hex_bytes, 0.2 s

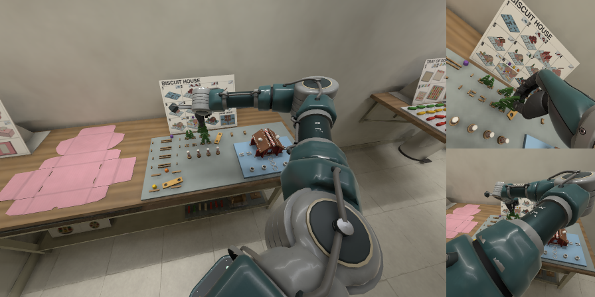R -102 454 557, 0 100 9, -18 -8 98, 3, tips 16 35 124, 23 53 125, 6 52 126, -10 41 59, -21 41 53. Base. Head -43 49. Camera 630, 0 75 66, 100 0 0

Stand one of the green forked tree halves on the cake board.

5AF7727B68097C37FDFFF800800800800800800800800800800800800800800800800800800800800
